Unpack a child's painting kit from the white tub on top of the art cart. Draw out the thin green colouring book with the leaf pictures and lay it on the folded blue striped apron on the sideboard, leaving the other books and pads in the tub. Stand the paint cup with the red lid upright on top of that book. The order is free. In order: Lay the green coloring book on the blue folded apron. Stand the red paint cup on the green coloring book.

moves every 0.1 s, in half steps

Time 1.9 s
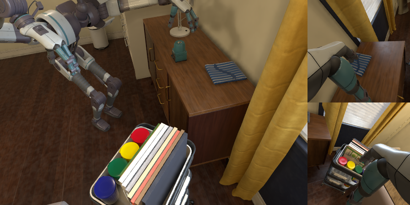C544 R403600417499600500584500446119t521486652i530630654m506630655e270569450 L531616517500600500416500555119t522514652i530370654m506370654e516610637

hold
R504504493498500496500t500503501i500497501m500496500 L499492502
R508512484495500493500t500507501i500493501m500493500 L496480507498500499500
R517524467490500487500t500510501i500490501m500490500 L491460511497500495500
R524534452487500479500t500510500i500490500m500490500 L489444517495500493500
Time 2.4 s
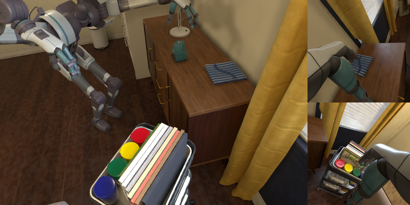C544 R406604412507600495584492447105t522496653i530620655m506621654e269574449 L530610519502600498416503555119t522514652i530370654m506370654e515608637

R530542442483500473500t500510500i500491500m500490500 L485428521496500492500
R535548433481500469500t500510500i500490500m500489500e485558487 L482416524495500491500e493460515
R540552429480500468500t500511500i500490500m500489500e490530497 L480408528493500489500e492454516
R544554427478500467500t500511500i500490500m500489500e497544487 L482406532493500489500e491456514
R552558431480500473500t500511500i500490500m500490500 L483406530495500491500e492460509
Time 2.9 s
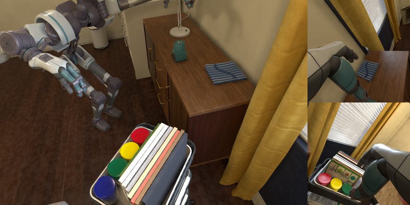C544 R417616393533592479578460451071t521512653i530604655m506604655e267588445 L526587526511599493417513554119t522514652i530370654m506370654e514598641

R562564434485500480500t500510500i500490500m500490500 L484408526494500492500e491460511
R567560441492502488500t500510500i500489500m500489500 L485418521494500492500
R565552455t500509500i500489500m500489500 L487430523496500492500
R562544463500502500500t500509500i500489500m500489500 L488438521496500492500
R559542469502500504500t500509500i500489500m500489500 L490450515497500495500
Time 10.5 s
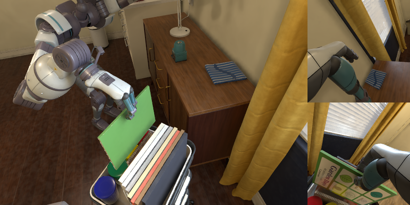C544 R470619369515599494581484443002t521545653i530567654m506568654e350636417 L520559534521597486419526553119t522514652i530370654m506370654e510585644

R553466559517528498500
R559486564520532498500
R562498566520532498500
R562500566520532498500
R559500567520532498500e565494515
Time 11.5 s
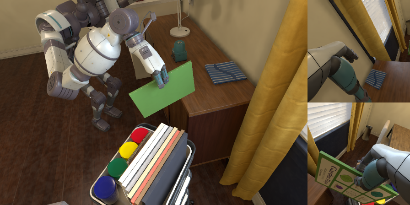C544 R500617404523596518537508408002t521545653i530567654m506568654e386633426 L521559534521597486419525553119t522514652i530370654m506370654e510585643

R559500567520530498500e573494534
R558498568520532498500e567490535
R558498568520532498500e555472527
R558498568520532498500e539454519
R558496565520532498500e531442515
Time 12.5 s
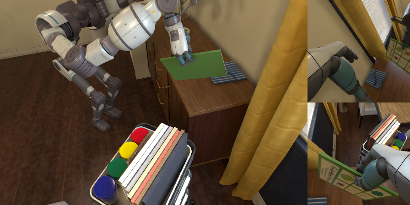C544 R534617442543584532480544413002t521544653i530567654m506567653e412611440 L521559534521597486419525553119t522514652i530370654m506370654e510585643

R556496567519532495500e547464541
R558500568521530497500e550474546
R558500568521530497500e555490553
R558508571521532497500e557504557
R561516574521532497500e554494557
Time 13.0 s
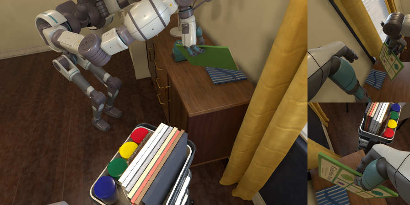C544 R550618461555577533458560432002t521544653i530566654m506567653e426606453 L521559534521597486419525553119t522514652i530370654m506370654e510585643

R563526575521530497500e548488555
R561534574519530495500t504526490m500493497e548500555
R560542572518530497500e547516559
R560550572518528497500e546524561
R561552571517528496500e546524564
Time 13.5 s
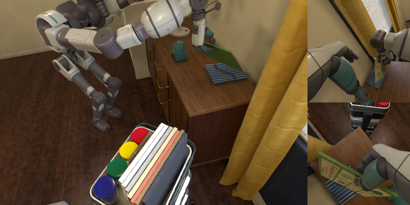C544 R567629480565570529444570456002t521544653i530566654m506567653e439608469 L521559534521597486419525553119t522514652i530370654m506370654e510585643

R558552568517528496500e542520563
R553550567517526496500e536512560
R547542559514522496500e528496551
R539532547511518496500e523486542
R526524532508512496500e514488527
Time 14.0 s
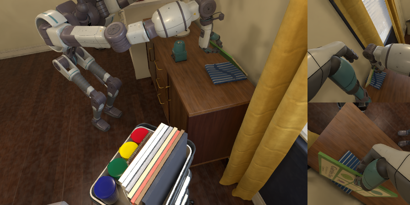C544 R580641496572565523438576478002t521544653i530566654m506567653e448609486 L521559534521597486419525553119t522514652i530370654m506370654e510585643

R518512520507508498500e509490520
R506504508
hold
R500496497
hold
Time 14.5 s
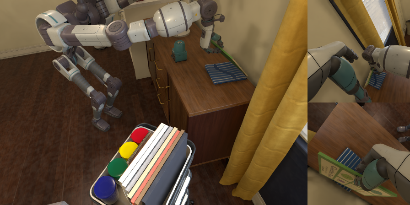C544 R582642498573565522438576481002t521544653i530566654m506567653e450608489 L521559534521597486419525553119t522514652i530370654m506370654e510585643

R500500500
R504510498500498497500e498500496
R507524495t503521493i499488495m501495498e498500493
R505534491501498498500t501507498i500496498m500498499e496502489
R499542489501498498500t500499500i500501500m499500500e497510479
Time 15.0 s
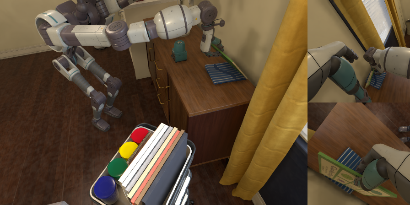C544 R583648497573564524439577480004t521543653i530567654m506567654e449608488 L521559534521597486419525553119t522514652i530370654m506370654e510585643

R486542489m500501500e483522458
R475546490500498500500i500501500m500501500e483552452
R472544490499498504500t500500499i500501500m500501500e489570470
R476548491498500509500t500497500i500502500m500503500e498562490
R485540496497500510500t500494500i500509500m500508500e499526502
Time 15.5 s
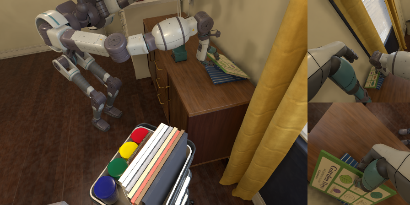C544 R577660494570567523436574479011t521540653i530571655m505572654e446620480 L521559534521597486419525553119t522514652i530370654m506370654e510585643

R488540498495500512500t500492500i500515500m501511499e510498513
R492532501496500515500t500490500i500517499m501513499e510482526
R496526499496500515500t500490500i499516498m501515499e515478535
R500526500495500512500t501491500i500508500m501515499e519486539
R501526498495500512500t501495500i500501501m500511499
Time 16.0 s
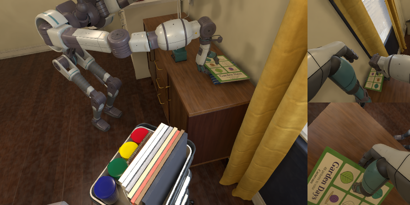C544 R576669494562575521429566476048t521526653i530594654m507595653e449618487 L521559534521597486419525553119t522514652i530370654m506370654e510585643

R500526500495500512500m500504500
R499524502495500512500m499495501
R490516500497500510500i500497500m499493501
R481506495i500497500m500494501
R478500489i500497500
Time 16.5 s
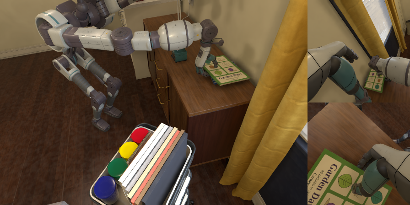C544 R573674493556580519424559474045t522525653i530590655m506591654e452618493 L521559534521597486419525553119t522514652i530370654m506370654e510585643

R478500489
R481498495m500499500
R483500496e485496465
R481502495i500501500e487498466
R482500493e484512472
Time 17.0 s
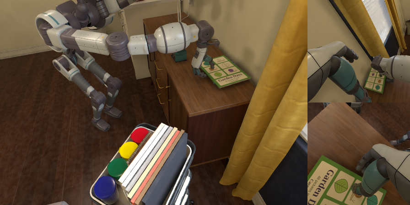C544 R568674491556580519424559474044t522525653i530589655m506590654e447619482 L521559534521597486419525553119t522514652i530370654m506370654e510585643

R488500495
hold
hold
hold
hold
hold
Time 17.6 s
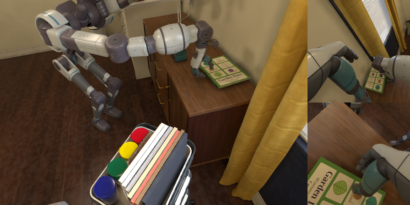C544 R567674491556580519424559474044t522525653i530590655m506590654e446621480 L521559534521597486419525553119t522514652i530370654m506370654e510585643

hold
hold
R500502500
hold
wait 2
R493486496497496500500t500497500i500504500m500504500
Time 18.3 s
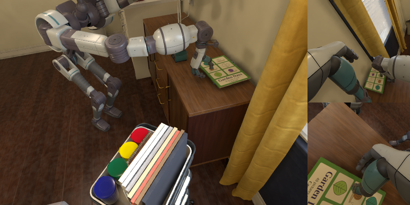C544 R567674491556580519424559474045t522525653i530590655m506590654e446621480 L521559534521597486419525553119t522514652i530370654m506370654e510585643

R482470493496490502500t500493500i500508500m500507500
R467452486493480502500t500490500i500510500m500510500
R456440482490474502500t500489500i500511500m500510500
R444438470489468504500t500489500i500511500m500511500e461462437
R438448462488466505500t500489500i500511500m500511500
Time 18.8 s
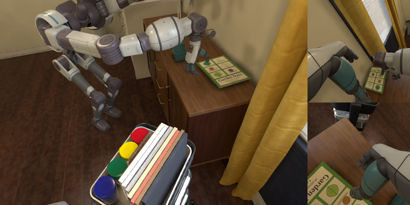C544 R555661485550584524430555453076t521510653i530606655m506606655e439615468 L521559534521597486419525553119t522514652i530370654m506370654e510585643

R431464448488464505500t500489500i500510500m500511500
R427478440488462505500t500489500i500510500m500510500
R424490435488464505500e433488424
R425496433486464504500e426488426
R424500432486464504500e423492429
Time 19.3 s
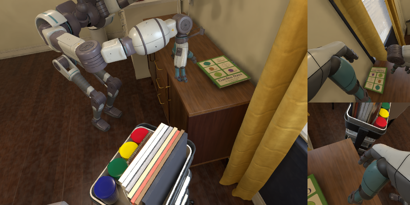C544 R535657469538588527449545426100t521497653i530618655m506618655e422611448 L521559534521597486419525553119t522514652i530370654m506370654e510585643

R424500432488464505500e424496435
R424500432488464505500e419494438
R424500432488464505500e418494443
R424498432488464505500e412492446
R422500434488464505500e411492450
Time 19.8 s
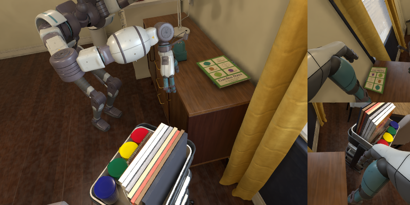C544 R516657453526593527473534410100t521497653i530618655m506618655e400609432 L521559534521597486419525553119t522514652i530370654m506370654e510585643

R424498432487466503500e409494454
R424500432488466505500e409494459
R424502432488464505500e408496464
R424498435486464504500e403496467
R422500434487464503500
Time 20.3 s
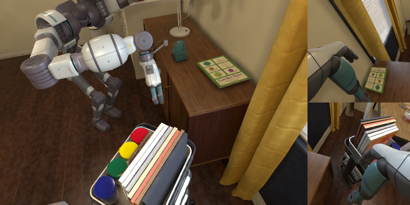C544 R495657435514596522503522403100t521497653i530618655m506618655e374608421 L521559534521597486419525553119t522514652i530370654m506370654e510585644

R422498434487466503500
R422504434488466505500
R425508433488464505500e402506484
R430514434489466504500e405502489
R433518437487468503500
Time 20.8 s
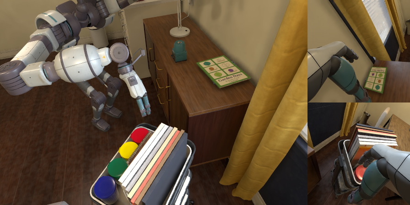C544 R473659415504599513537511408100t521497653i530618655m506618655e348610416 L521559534521597486419525553119t522514652i530370654m506370654e510585643

R437522441487470503500
R440530443490472502500
R449528448490474502500
R456528456492478504500
R467522468493484502500
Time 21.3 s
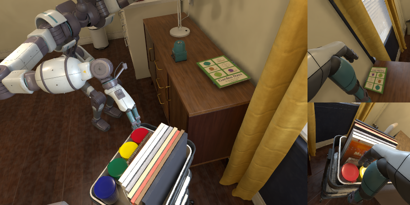C544 R459666401498600504558504419100t521497653i530618655m506618655e329614416 L521559534521597486419525553119t522514652i530370654m506370654e510585644

R479514478497488500500e469500503
R489506488
hold
hold
hold
hold
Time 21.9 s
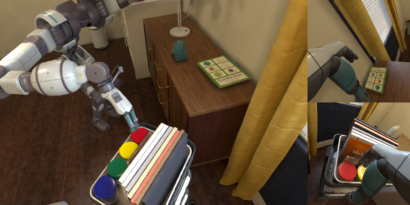C544 R457667399498600503561504421100t521497653i530618655m506618655e325614416 L521559534521597486419525553119t522514652i530370654m506370654e510585643

R504516501
R506532502
R510552503499500502500
R513562503
R518564500
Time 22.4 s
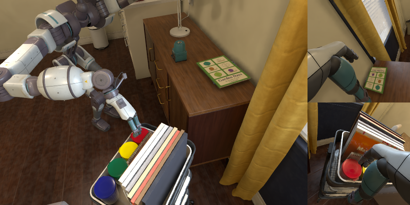C544 R459679399498600503561504421100t521497653i530618655m506618655e327617416 L521559534521597486419525553119t522514652i530370654m506370654e510585643

R522552495e523510498
R531532487498500499500e528502497
R536514481
R537506476
R536506478
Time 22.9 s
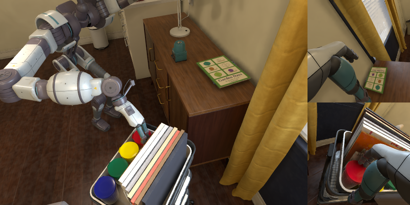C544 R468685395498600502561503421100t521497653i530618655m506618654e335619415 L521559534521597486419526553119t522514652i530370654m506370654e510585643

R524514483
R514524493
R504528498
R500524500
R497518500
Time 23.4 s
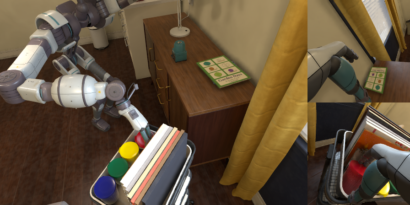C544 R471689393499600501561502421103t521497653i530620655m506621654e339621415 L521559534521597486419526553119t522514652i530370654m506370654e510585643

hold
Rt500505500i500499500m500499500
Rt500508500i500499500
Rt500511500
Rt500512500m500499500
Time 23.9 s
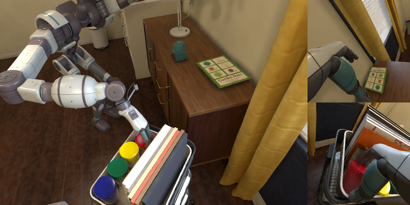C544 R471690393499600501561502421098t521505653i530622654m506623654e339622415 L521559534521597486419526553119t522514652i530370654m506370654e510585643

Rt500513501
Rt500501501i500496501m500498501
Rt500503500i500494501m500496501
Rt500504500i500493501
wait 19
Rt501504500
hold
hold
hold
hold
hold
hold
hold
hold
hold
hold
Rt500504500
hold
hold
hold
hold
hold
hold
hold
hold
hold
hold
hold
hold
hold
hold
hold
hold
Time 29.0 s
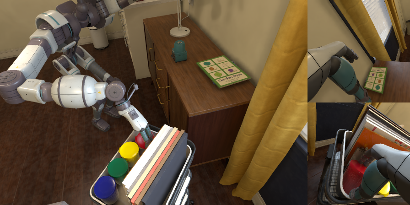C544 R471689393499600502561502421093t521508653i530621654m506623654e339622415 L521559534521597486419526553119t522514652i530370654m506370654e510585643

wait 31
R499506502t500503500i500497501m500498500
R497504503t500501500i500499500m500499500
R494500508t500499500i500501500m500501500
R490496512
R486494517t500497500m500501500
R483492520i500499500e484490500
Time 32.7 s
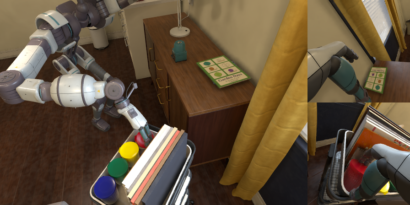C544 R470688395499600502561502421098t521508653i530625654m506627654e338621415 L521559534521597486419525553119t522514652i530370654m506370654e510585643

R481492523t500497500i500500501m500500501
R482494524m500498501
R482496524
R481496523m500495501
R483494520i500498500
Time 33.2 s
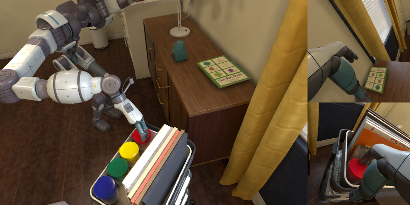C544 R465686401499600501561501421102t521505653i530625654m506630654e333620415 L521559534521597486419525553119t522514652i530370654m506370654e510585643

R489492514m500494501
R494486508
R497480503t500498500i500499500m500499500
R500480500t500495500i500497500
R501486498t501494500i500496500
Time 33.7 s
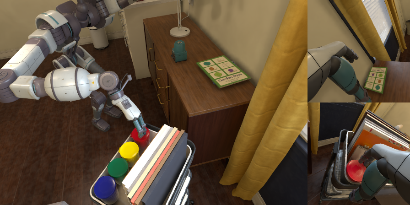C544 R463682403498600502561503421100t521502653i530622654m506624655e332619415 L521559534521597486419525553119t522514652i530370654m506370654e510585643

R501492498i500496500m500499499
Rm500498499
Rt500499500m500498500
Rm500498500
R501500498m500497500
R511502496m500497500
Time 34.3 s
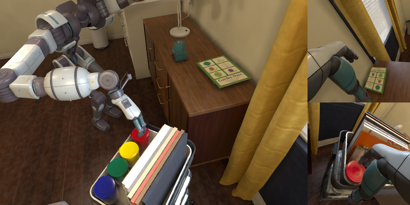C544 R464681402498600502561503421101t521498653i530618654m506620654e332619415 L521559534521597486419526553119t522514652i530370654m506370654e510585643

R519506492502498501500
R524508483e524494499
R524508473500500500500m500499500
R520508472
R514514480
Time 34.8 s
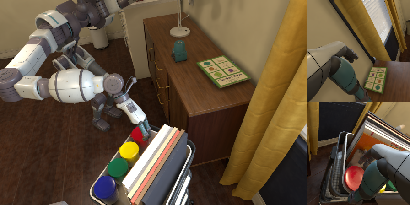C544 R470683397497600503562504421100t521498653i530618654m506618654e338618415 L521559534521597486419526553119t522514652i530370654m506370654e510585643

R509518486
R505524494
R501524498
R500522500
R500516500
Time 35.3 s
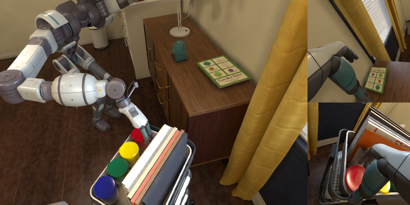C544 R471689396498600503562504421100t521498653i530618654m506618654e339621415 L521559534521597486419525553119t522514652i530370654m506370654e510585643

R500510500
hold
R500502500
Rt500502500i500497500m500498500
Rt500506500i500494500m500494500
Rt500509500i500491500m500491500
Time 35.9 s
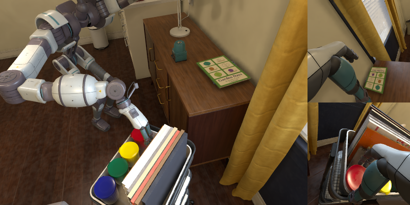C544 R471690396498600503562504421092t521502653i530614654m506614654e339621415 L521559534521597486419525553119t522514652i530370654m506370654e510585643

Rt500510500i500490500m500490500
Rt500510500i500489500m500490500
Rt500501500i500498500m500500501
Rt500507501i500497501m500501500
Rt500512500i500495500m500499499
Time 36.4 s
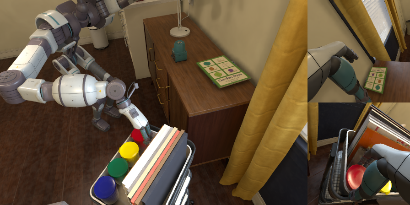C544 R471690396498600503562504421083t521506653i530609655m506610655e339621415 L521559534521597486419525553119t522514652i530370654m506370654e510585643

Rt500513500i500492500m500497499
Rm500495500
Rt501512500i499491500
Rm500495500
hold
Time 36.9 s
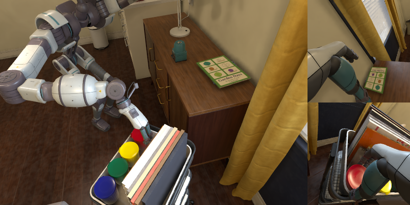C544 R471690396498600503562504421081t521507653i530608654m506609655e339621415 L521559534521597486419525553119t522514652i530370654m506370654e510585643

hold
R501484498
R501466498
R503448497e500478500
R501434498e500472500
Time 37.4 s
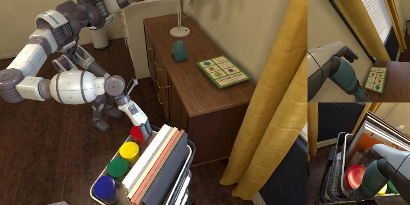C544 R471682395498600503562503421081t522507653i530608654m506609655e339619415 L521559534521597486419525553119t522514652i530370654m506370654e510585643

R501414498e500470500
R500402500e497468500
R502390501e502464501
R506390505e509464502
R523396519500496500500e526464503
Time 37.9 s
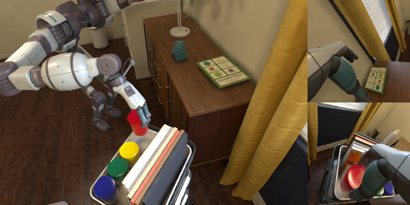C544 R472655396498600503562503421081t522507653i530608654m506609655e340610415 L521559534521597486419525553119t522514652i530370654m506370654e510585643

R542414537502494501500e546468504
R564444555499490502500e560474506
R576476568499488502500e572486507
R584492574500488500500e575488510
R584498574500488500500e582490513
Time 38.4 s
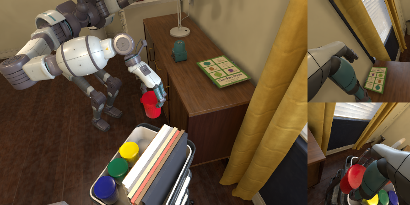C544 R490644412497600503569504428081t522507653i530608654m506609655e356604417 L521559534521597486419525553119t522514652i530370654m506370654e510585643

R581500574500488500500e583492516
R581500577500488500500e580492519
R583500576501488498500e580494522
R583500576500488497500e581498525
R582500573498488499500e578498528
